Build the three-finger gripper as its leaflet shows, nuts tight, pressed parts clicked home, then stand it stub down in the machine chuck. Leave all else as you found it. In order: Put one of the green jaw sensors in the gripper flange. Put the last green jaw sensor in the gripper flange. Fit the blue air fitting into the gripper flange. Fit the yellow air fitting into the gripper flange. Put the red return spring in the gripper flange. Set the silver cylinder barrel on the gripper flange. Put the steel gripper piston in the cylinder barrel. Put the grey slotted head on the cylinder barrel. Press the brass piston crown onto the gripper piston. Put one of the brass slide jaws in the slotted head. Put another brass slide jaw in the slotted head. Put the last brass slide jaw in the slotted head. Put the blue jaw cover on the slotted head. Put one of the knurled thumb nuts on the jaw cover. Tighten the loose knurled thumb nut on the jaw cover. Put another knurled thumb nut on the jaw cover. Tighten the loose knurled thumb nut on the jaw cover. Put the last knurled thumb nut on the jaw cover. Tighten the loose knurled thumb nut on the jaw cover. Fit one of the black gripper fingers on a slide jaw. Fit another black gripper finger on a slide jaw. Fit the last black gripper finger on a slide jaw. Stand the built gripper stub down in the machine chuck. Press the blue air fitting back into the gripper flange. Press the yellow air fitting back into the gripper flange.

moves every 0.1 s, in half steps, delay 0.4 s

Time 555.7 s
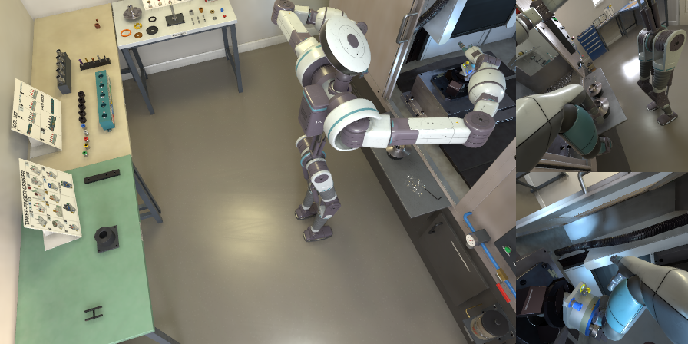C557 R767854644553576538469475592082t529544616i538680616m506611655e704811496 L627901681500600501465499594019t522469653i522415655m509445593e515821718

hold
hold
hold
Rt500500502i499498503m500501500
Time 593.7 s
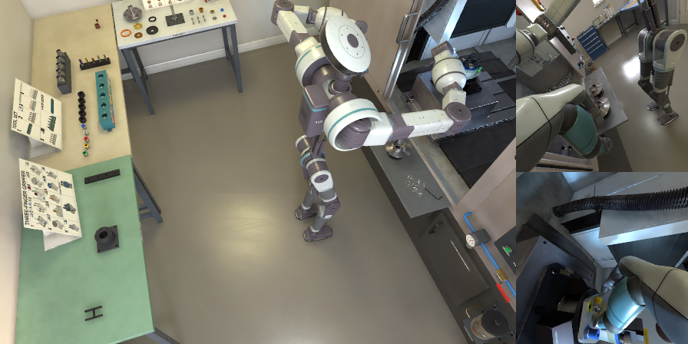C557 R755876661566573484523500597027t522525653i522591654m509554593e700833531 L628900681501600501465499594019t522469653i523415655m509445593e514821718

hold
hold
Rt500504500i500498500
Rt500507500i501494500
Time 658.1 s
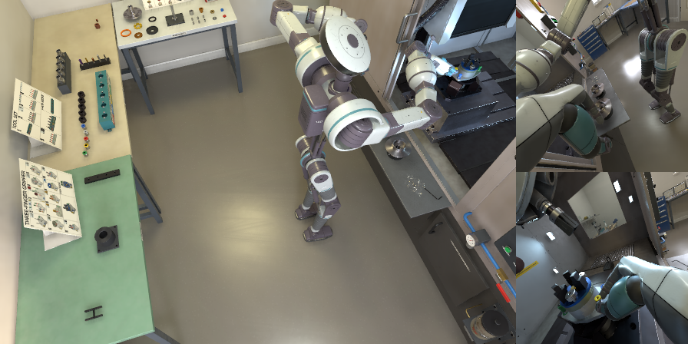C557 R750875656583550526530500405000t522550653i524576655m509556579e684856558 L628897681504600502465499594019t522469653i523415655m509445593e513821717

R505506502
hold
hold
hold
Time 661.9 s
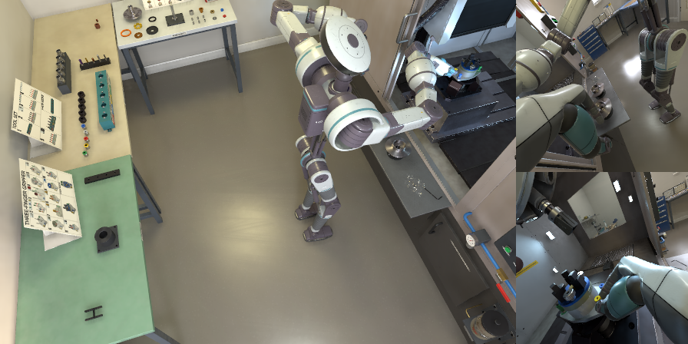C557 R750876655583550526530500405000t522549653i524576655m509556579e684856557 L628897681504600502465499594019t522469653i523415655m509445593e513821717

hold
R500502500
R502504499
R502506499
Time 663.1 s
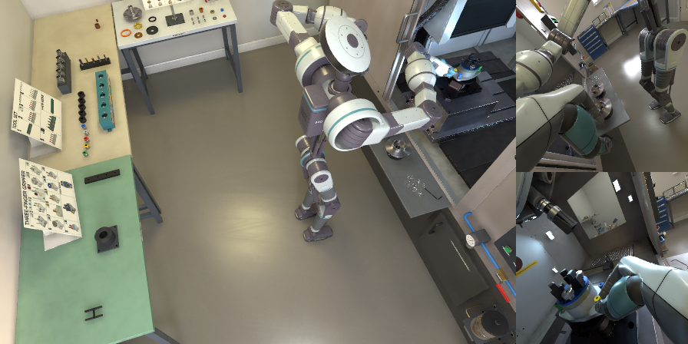C557 R749877655583550526530500405000t523549653i524576655m509556579e683856557 L628897681504600502465499594019t522469653i523415655m509445593e513821717

Rt500512496i502489496
Rt500513496i502488496e493518503
Ri502487496e484532504
Rt500510497i502490497e484532504
R503504501t500503499i501497499
R503502501t500499500i500501500e502496499
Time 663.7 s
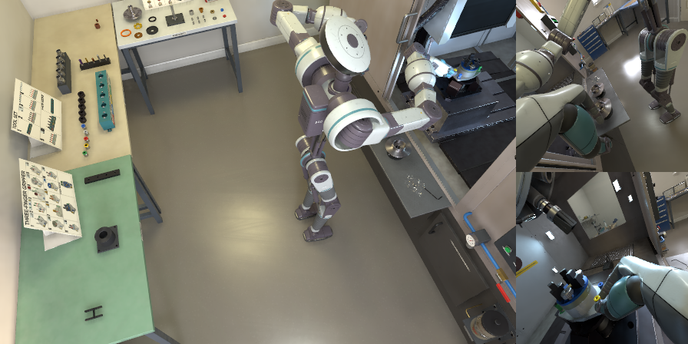C557 R749877655583550526530500405000t523549653i524575655m509556579e683857557 L628897681504600502465499594019t522469653i523415655m509445593e513821717

Re508484499
R504500500t499499500i499500500
R502500499t500499500i500501500e508484499
Rt500497500i500503500e508480499
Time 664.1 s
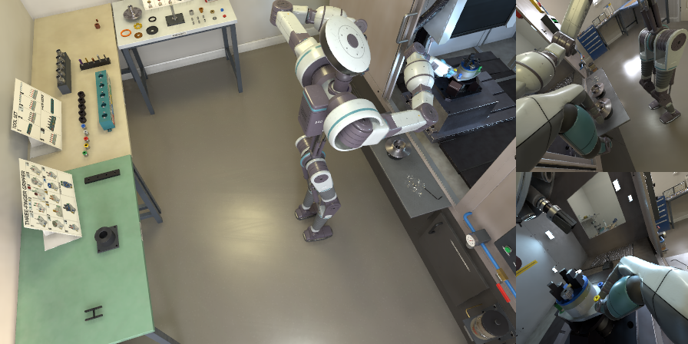C557 R749877655583550526530500405000t523549653i524575655m509556579e681862558 L628897681504600502465499594019t522469653i523415655m509445593e513821717

R499498498t499490500i499507500m500499503
R495498498t499486499m500499507
R487498494t499491500i499503500m500500507
R483496494m500499505
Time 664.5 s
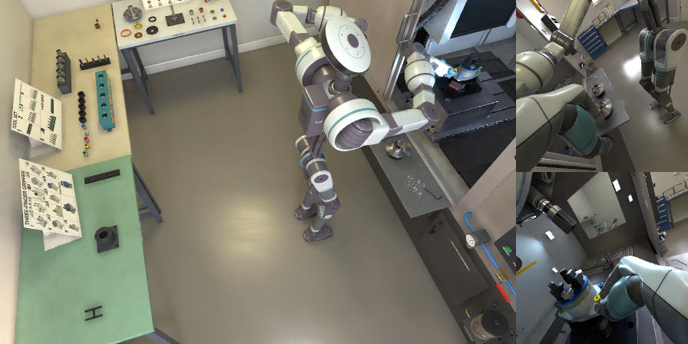C557 R749877655583550526530500405000t523547653i524577655m509556579e683859557 L628897681504600502465499594019t522469653i523415655m509445593e513822717

R480496493i500498500m500500503e485538495
R476494494t500501500i500497500m500500503e454588503
R467494487m500500503e426622508
R458490480499500498500m500500503e418616509
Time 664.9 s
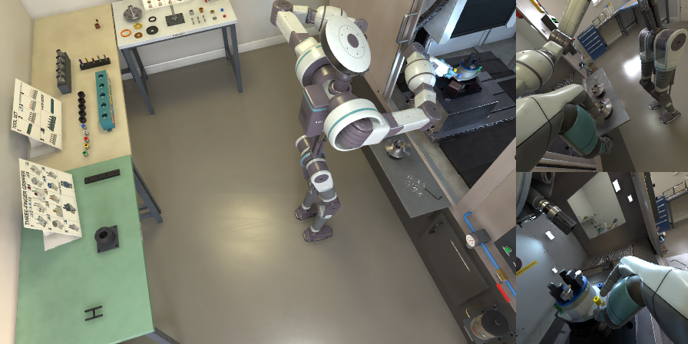C557 R748877654583550526530500405014t522535653i523584655m509555585e683858556 L628897681504600502465499594019t522469653i523415655m509445593e513821717

R446484472499498496500m500500503e417604503
R433480462499496496500m500500503e416598495
R428480449500492496500e428590477
R429476442500488496500e451574457
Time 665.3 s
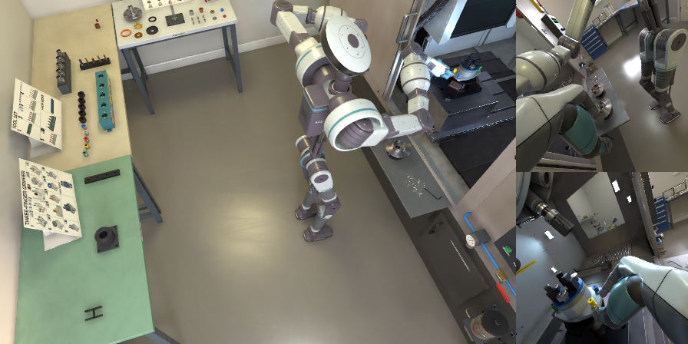C557 R743875653582551526530501405012t522535653i523581655m509555589e675873557 L628897681504600502465499594019t522469653i523415655m509445593e513822717

R432476439499484496500e468560446
R435476440499482498500e474552441
R439480445499482498500e478544446
R446482453499484498500e481536454
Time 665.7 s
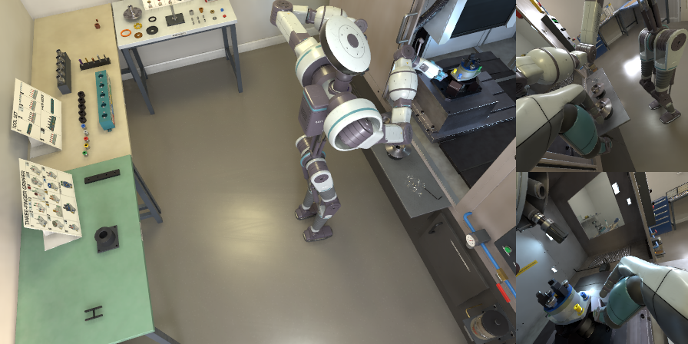C557 R729871645581551530534501406012t522536653i523581655m509554592e659893555 L628897681504600502465499594019t522469653i523415655m509445593e513821717

R459486463499488498500e486526465
R472488473499492498500e488516477
R483494485500496500500e493508488
hold
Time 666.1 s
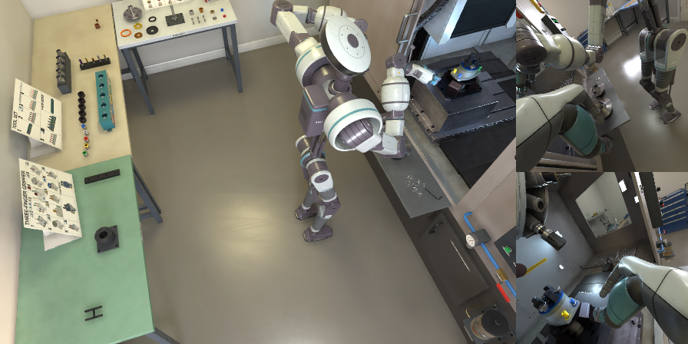C557 R717866634577550539545500411012t522536653i523581655m509554592e653904543 L629897681504600502465499594019t522469653i523415655m509445593e513821717

hold
R504502499
R515502490500496500500e519494477
R529502475500492500500e528496457
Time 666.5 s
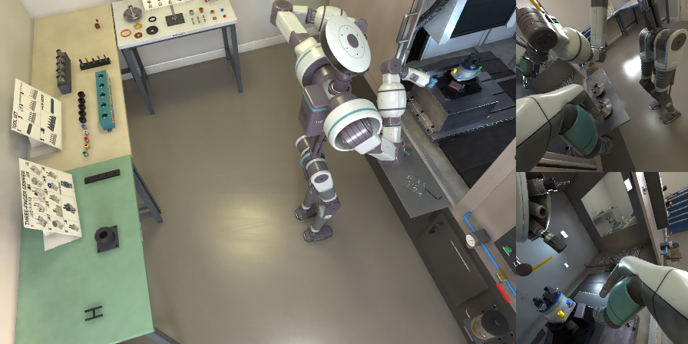C557 R708863627574550546553500415012t522536653i523581655m509554592e651909538 L628897681504600502465499594019t522469653i523415655m509445593e513821717

R555502454500486500500e528502431
R574506438500482500500e524506409
R584504430500478500500e524502393
R586504429500478500500e521498390
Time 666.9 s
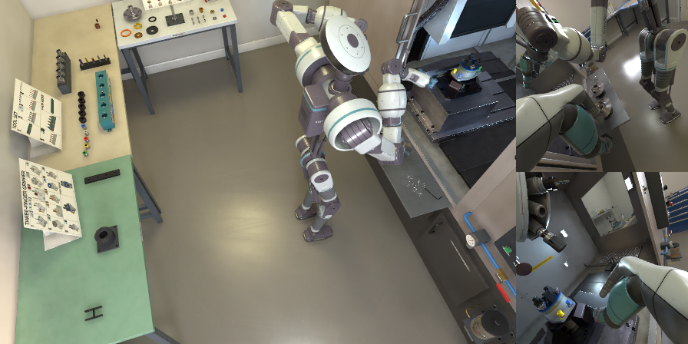C557 R709863627573550546553500415012t522536653i523581655m509554592e652908536 L628897681504600502465499594019t522469653i523415655m509445593e513821717

R585504432502478499500e519496391
R585506432502478499500e517492392
R584504430502478499500e515486393
R586502429502478499500e513478393
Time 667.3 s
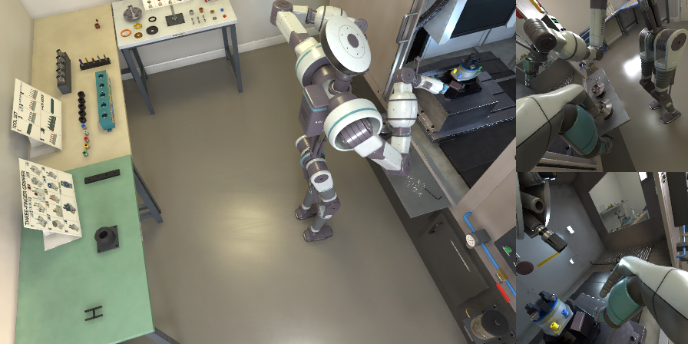C557 R723864616567550554563499422012t522536653i523581655m509554592e658909519 L629897681504600502465499594019t522469653i523415655m509445593e513821717

R586502429502478499500e511474399
R584504430502478499500e511470403
R574504438500482500500e509470415
R563500449502484499500e507472432
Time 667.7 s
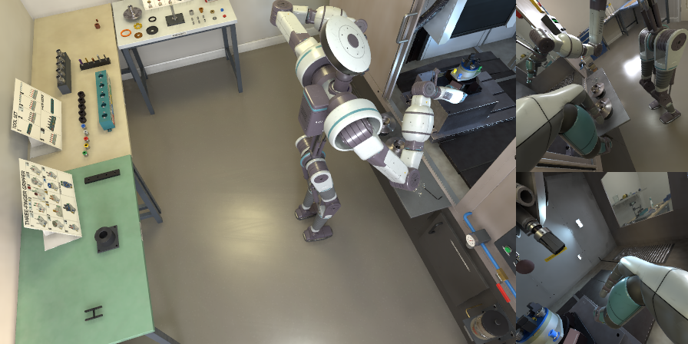C557 R740865602558550564574499433012t522536653i523581655m509554592e661907497 L628897681504600502465499594019t522469653i523415655m509445593e513822717

R547500462502488499500e504478451
R531504475500492500500
R514500488
hold
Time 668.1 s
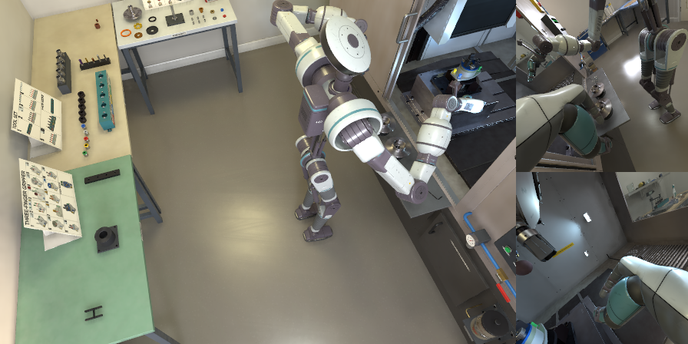C557 R757866588548551572583499445012t522536653i523581655m509554592e664901477 L628897681504600502465499594019t522469653i523415655m509445593e513822717

hold
hold
hold
hold
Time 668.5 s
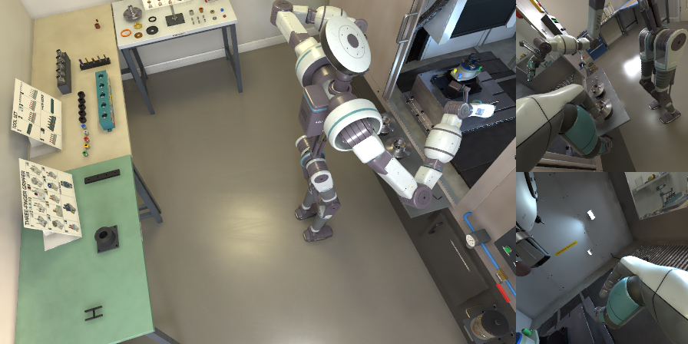C557 R764866583543550575587499450012t522536653i523581655m509554592e665897470 L628897681504600502465499594019t522469653i523415655m509445593e513821717

hold
hold
hold
hold
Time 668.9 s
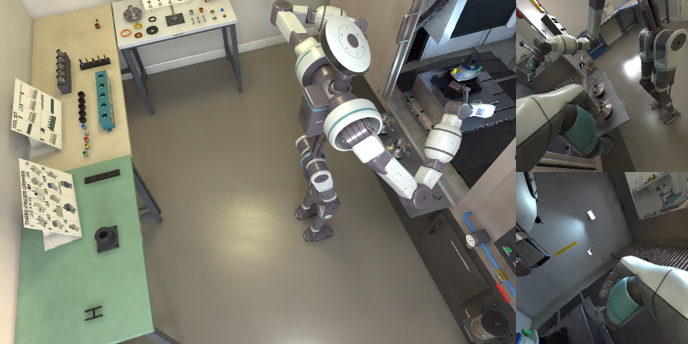C557 R764866583543550575587499450012t522536653i523581655m509554592e665897470 L628897681504600502465499594019t522469653i523415655m509445593e513821717

hold
hold
hold
hold
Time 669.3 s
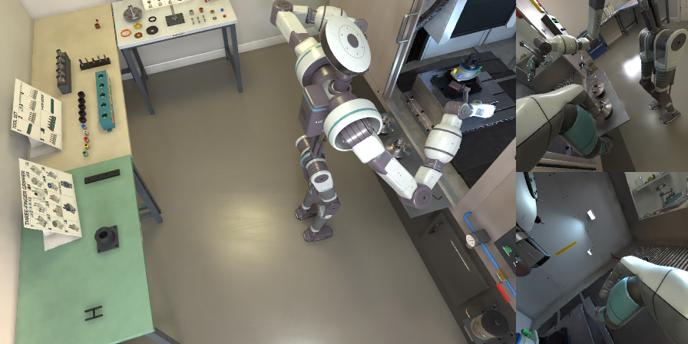C557 R764867583543550575587499450012t522536653i523581655m509554592e665897470 L628897681504600502465499594019t522469653i523415655m509445593e513821717

done
